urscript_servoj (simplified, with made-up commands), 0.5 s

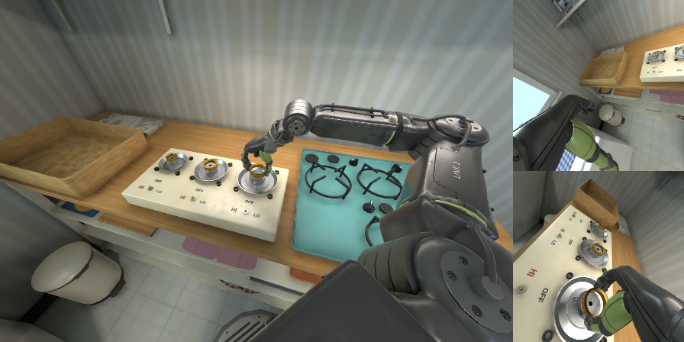R joints 104 74 -100 120 83 -57 21, 445 -263 983, -1 0 -100, 88 47 -1, 51, tips 15 11 124, 24 76 125, 6 78 125, -10 43 56, -22 42 51. L joints 27 122 18 102 122 -89 20, 303 388 1289, 0 0 -100, -100 0 0, 96, tips 15 12 123, 21 -106 124, 4 -106 125, -13 -107 122, -28 -104 102. Torso joints 388. Base. Head -32 43. Camera 91 -43 1362, 62 -38 -68, -52 -85 0
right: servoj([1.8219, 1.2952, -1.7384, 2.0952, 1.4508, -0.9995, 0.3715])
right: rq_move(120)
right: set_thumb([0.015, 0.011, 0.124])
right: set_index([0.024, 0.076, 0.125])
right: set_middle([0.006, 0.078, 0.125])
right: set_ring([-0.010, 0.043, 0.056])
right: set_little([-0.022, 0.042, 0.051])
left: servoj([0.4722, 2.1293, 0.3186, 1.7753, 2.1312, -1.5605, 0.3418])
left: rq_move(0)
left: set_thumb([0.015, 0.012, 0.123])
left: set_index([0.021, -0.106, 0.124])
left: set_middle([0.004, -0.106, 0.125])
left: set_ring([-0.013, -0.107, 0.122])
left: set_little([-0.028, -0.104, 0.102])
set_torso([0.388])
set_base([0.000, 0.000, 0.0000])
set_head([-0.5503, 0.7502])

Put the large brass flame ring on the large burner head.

right: servoj([1.8211, 1.3020, -1.7373, 2.0970, 1.4520, -0.9994, 0.3681])
right: rq_move(159)
right: set_thumb([0.016, 0.030, 0.122])
right: set_index([0.023, 0.066, 0.123])
right: set_middle([0.006, 0.069, 0.123])
right: set_ring([-0.010, 0.042, 0.056])
set_base([0.000, 0.000, -0.0001])
